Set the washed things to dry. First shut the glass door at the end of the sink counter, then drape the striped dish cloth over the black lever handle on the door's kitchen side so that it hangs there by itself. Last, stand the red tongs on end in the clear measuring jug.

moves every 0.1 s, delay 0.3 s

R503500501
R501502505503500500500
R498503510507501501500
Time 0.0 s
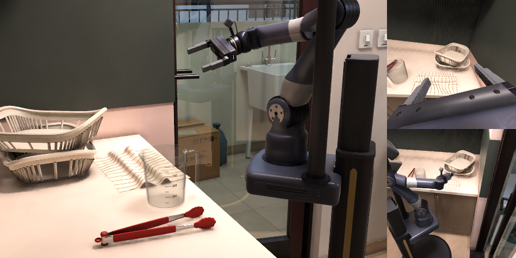C517 R501553625409529471461460583110e608514579

R495504516512502501500
R493505520516502501495
R490507526521503501500
R488508532525504500493
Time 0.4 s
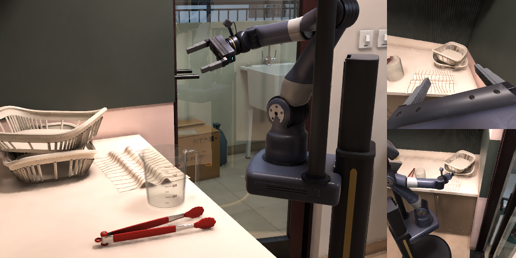C517 R499555629408531475462452579110e607514581

R488509537529504499500
R489510543534503498497
R491511547536503495500
R494511550537502492496
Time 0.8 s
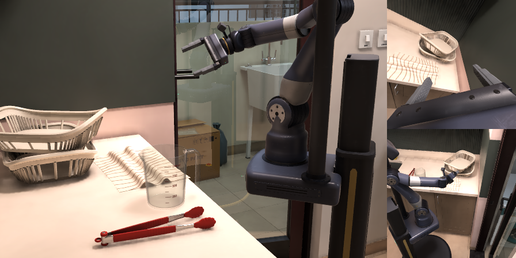C517 R492559644408539496465422552099e605511587

R498511551536501490500
R502511552536500487496
R507511549535499484500
R510511548534498482496
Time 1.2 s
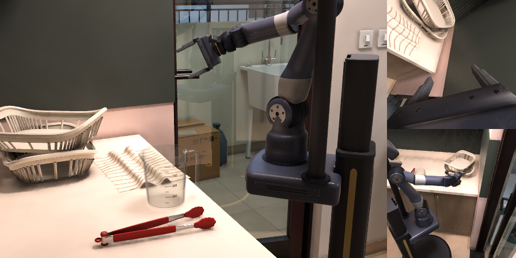C517 R490563663413546518455411511095e598507594

R514511546532497480500
R517511545531496477496
R520511542529495475500
R522511540527494473496
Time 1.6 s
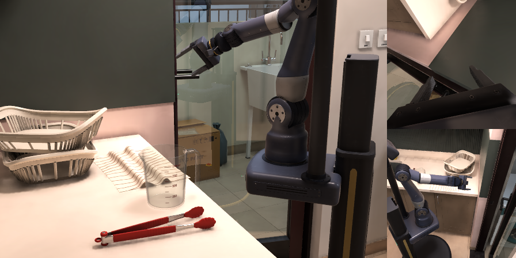C517 R494568685428555542431438463084e592506600

R523510537524493472500
R523509535522491471495
R522508535520490470500
R522508534518489468495
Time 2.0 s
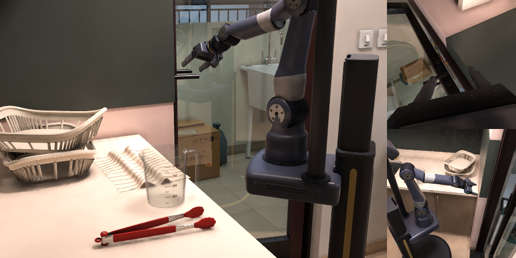C517 R501572699444561557421482441079e587505606

R519508534516487467500
R515507536514486467495
R511506538512486468500
R506505540510486470496
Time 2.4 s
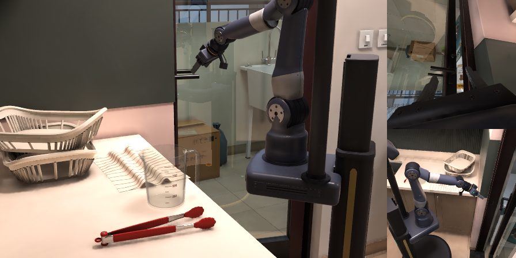C517 R508575713463566565438535430069e581504613

R501504541508486472500
R496503540506487476496
R493502538504489481500
R492501536503490484500
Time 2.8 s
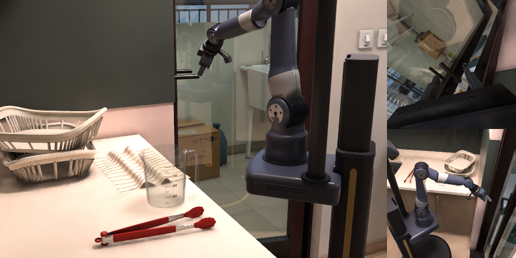C517 R510577730479570569479566427060e572506626

R492501531502492488500
R493501524502494492500
R497501514501497496500
hold
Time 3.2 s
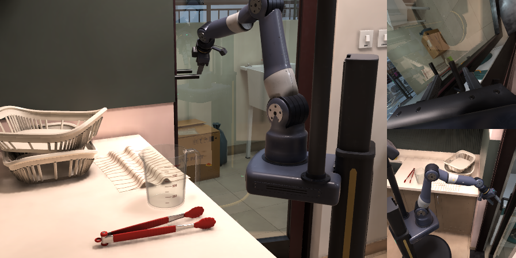C517 R506578746487571569510570429056e564510638

R502500501
hold
hold
hold
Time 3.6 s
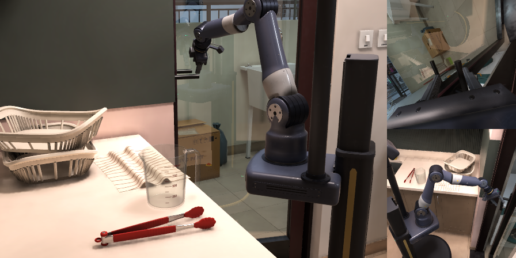C517 R505578748487571569513570430056e562511641

R502501501
R503501502
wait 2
R501502501500499500497
R493509503
R483517505
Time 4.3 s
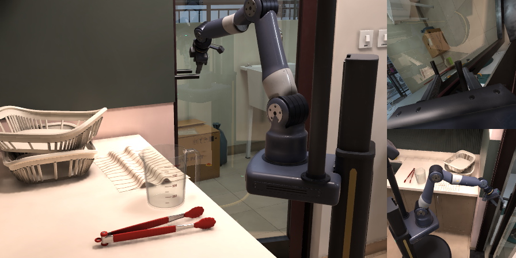C517 R505578749487571569513570430056e562511641

R475524508
R473526510501500500495
R479525513
R487523516
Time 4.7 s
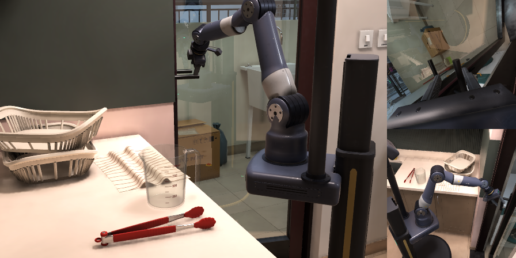C517 R498585751487571569513570430053e557514646

R494519517
R498515515
R501508508
R502503503500500500497
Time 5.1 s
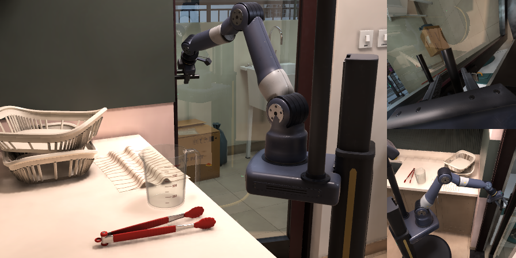C517 R491594756487571570513571431048e550521654

hold
R501500501500500500460
R501500501500500500460
R501501500500500500463
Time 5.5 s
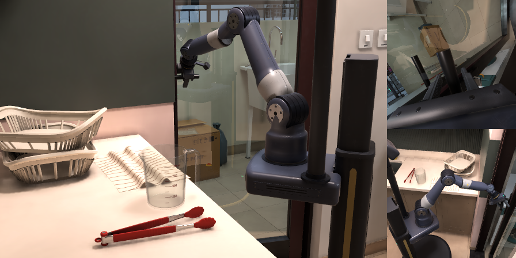C517 R491597759487570570513571431045e549522656

hold
R502496501
hold
hold
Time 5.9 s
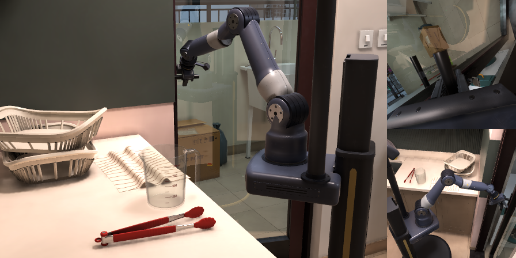C517 R491598759488570570513571431021e548523656

hold
R506494491499497501500
R511493480499495501500
R515492471500494500500
R518491469500493500500
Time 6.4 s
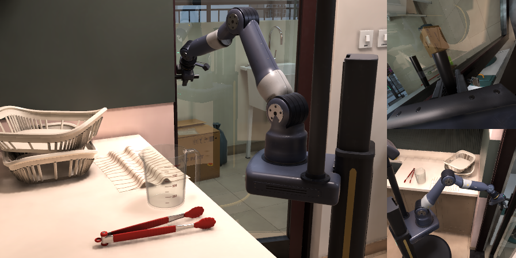C517 R491598758487571569513571431021e549522655

R519492470499494500500
R519492472499494499500
R519492475499494499500
R519492477499495499500
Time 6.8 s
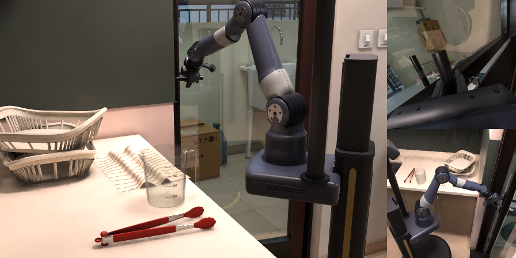C517 R496598744479570568519571433021e556514645

R516493484499496499500
R513493490499497499500
R509493498
hold
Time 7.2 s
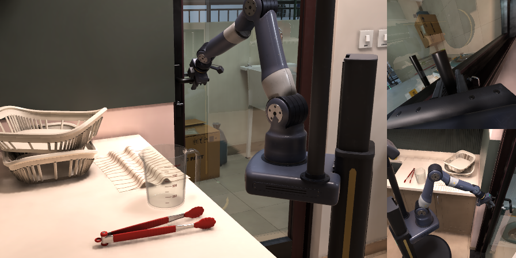C517 R501598733474570567524571434021e563510637

hold
R507492503
R510491502499499498500
R512490501499499497500
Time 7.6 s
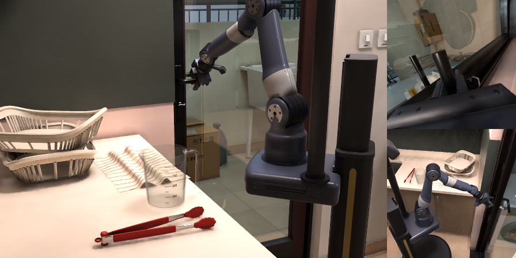C517 R502598732474570566524571434021e564509636

R513489500
R513489500
R512489499499498499500
R512489500499498499500
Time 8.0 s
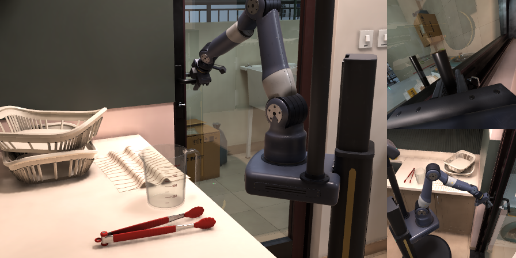C517 R503598731474571566525571434021e564509635

R512489500499498499500
R512489500499498499500
R513489500
R513489500499498499500
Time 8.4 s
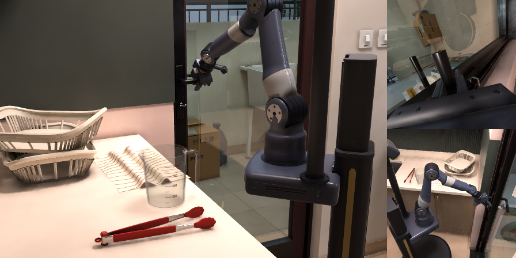C517 R504598729474571566526571434021e566508634

R500499507500500501500
hold
hold
R501500507
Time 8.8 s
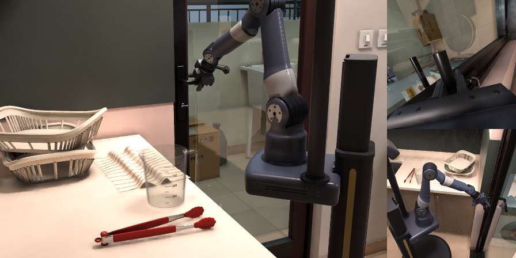C517 R505597726474571566527571434021e566508633

hold
R500500507
R502500502500500500500
R503500503
hold
R502500503
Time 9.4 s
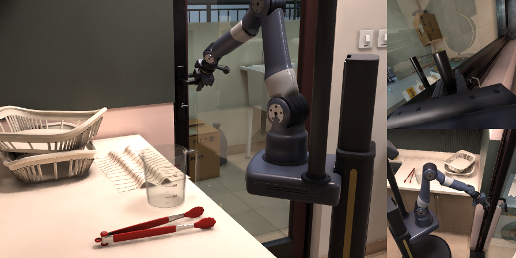C517 R505597726474571565527571434021e566508633

R502500501
hold
hold
hold
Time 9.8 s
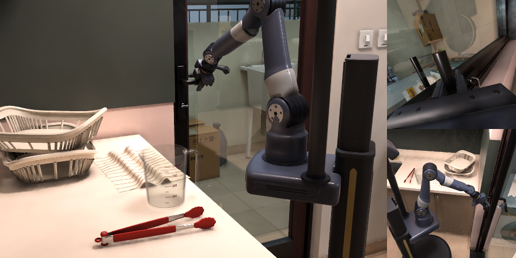C517 R505597726474571566527571435021e566508632

hold
hold
R502500501500500500500
hold
hold
R502500501500500500512
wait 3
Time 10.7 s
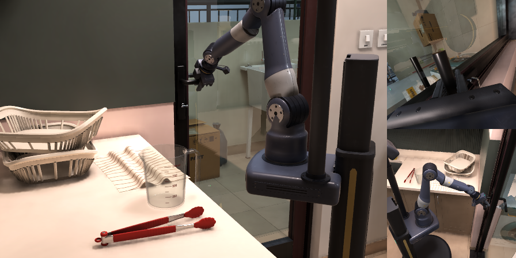C517 R505597726474571566527571435021e566508632

R504495498499500500509
R506486493
R509477483500499500517
R511471472500498499500
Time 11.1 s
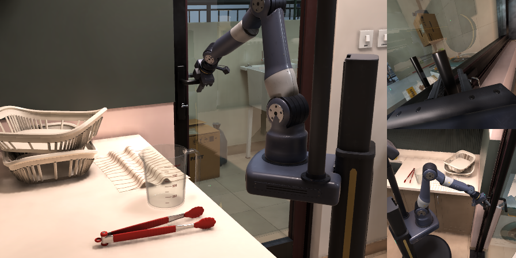C517 R505597726474571566527571435037e567508631

R506475464502496497512
R495487459504491494500
R485499459505488491503
R480506461505487490500
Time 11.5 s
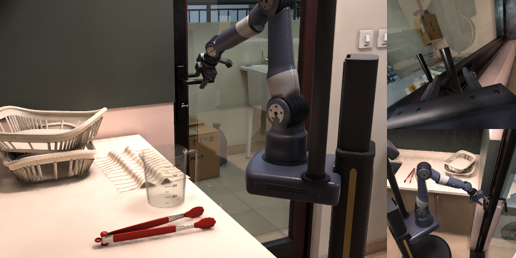C517 R508587716473571565529571435062e576505619

R479509463505486490500
R478510462505485490500
R478510462505486490504
R477511463506486490500
